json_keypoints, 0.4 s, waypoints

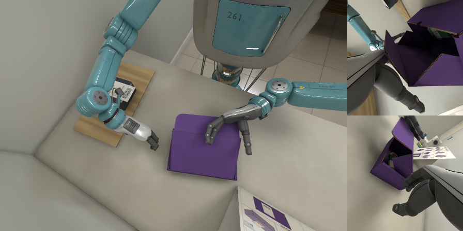R 581 -211 117, 17 4 -98, 8 100 5, 47, tips 15 16 124, 21 78 126, 4 77 125. L 519 51 180, 100 5 -8, -5 100 -2, 96, tips 15 12 123, 21 -97 126, 4 -106 125. Base. Camera 641 -24 657, -31 -22 -93, -35 93 -10
{"right": {"points": [560.8, -215.5, 235.1, 578.7, -244.3, 115.2, 584.3, -177.7, 118.7], "thumb": [15.1, 15.6, 124.3], "index": [21.3, 77.7, 125.5], "middle": [3.7, 77.4, 125.0]}, "left": {"points": [399.9, 44.8, 189.2, 516.3, 108.8, 179.1, 522.4, -7.0, 181.4], "thumb": [15.2, 12.4, 122.9], "index": [20.8, -96.7, 126.0], "middle": [3.8, -106.4, 125.3]}, "base": [0.0, 0.0, 0.000]}

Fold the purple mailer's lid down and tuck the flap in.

{"right": {"points": [586.2, -207.7, 231.6, 637.0, -230.3, 120.0, 630.5, -163.1, 123.9], "thumb": [15.2, 15.3, 124.2], "index": [21.2, 78.2, 125.6], "middle": [3.7, 77.4, 124.9]}, "left": {"points": [400.5, 44.5, 187.8, 516.8, 108.9, 178.5, 523.3, -6.9, 180.1], "thumb": [15.0, 11.8, 123.4], "index": [21.9, -95.2, 126.6], "middle": [4.7, -106.3, 125.4]}, "base": [-0.3, 0.0, 0.000]}
